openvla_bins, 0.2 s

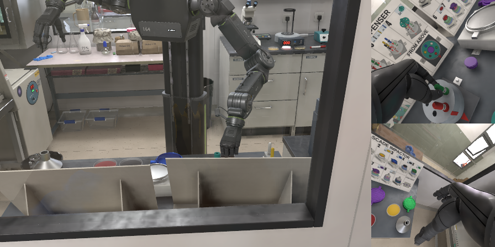R -452 -278 1228, 3 90 42, -39 40 -83, 81, tips 13 -10 103, 18 89 104, 3 90 105, -11 90 102, -24 88 86. L 140 123 1236, 2 90 43, 39 -40 83, 4, tips 15 -27 105, 13 -50 106, 6 -38 53, -9 -36 47, -18 -35 43. Base. Camera 718, -3 -91 -42

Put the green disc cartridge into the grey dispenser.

128 128 128 128 128 128 255 128 128 128 128 128 128 128 128 128 128 128 128 128 128 128 130 110 135 128 128 128 34 127 132 128 128 123 128 128 128 128 128 129 129 128 128 129 128 128 128
